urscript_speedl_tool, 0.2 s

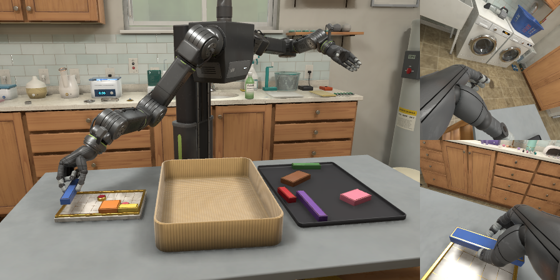R -365 360 769, 6 85 -52, -100 1 -10, 11, tips 12 23 104, 13 56 105, 6 37 59, -8 34 53, -18 33 48. L 552 66 1323, -9 33 -94, -93 -36 -4, 81, tips 13 10 103, 18 -89 104, 3 -89 105, -11 -90 102, -24 -88 86. Base. Camera 1221, 0 29 96, 100 1 0

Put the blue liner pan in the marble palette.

speedl(in_tool([-0.010, -0.002, 0.020, 0.00, 0.00, 0.00]), a=5) # right
rq_move(255) # right
set_thumb([0.000, 0.000, 0.000]) # right
set_index([0.000, 0.000, 0.000]) # right
set_middle([0.000, 0.000, 0.000]) # right
set_ring([0.000, 0.000, 0.000]) # right
set_little([0.000, 0.000, 0.000]) # right
speedl(in_tool([0.000, 0.000, 0.000, 0.00, 0.00, 0.00]), a=5) # left
rq_move(0) # left
set_thumb([0.000, 0.000, 0.000]) # left
set_index([0.000, 0.000, 0.000]) # left
set_middle([0.000, 0.000, 0.000]) # left
set_ring([0.000, 0.000, 0.000]) # left
set_little([0.000, 0.000, 0.000]) # left
set_base([0.000, 0.000, 0.00])
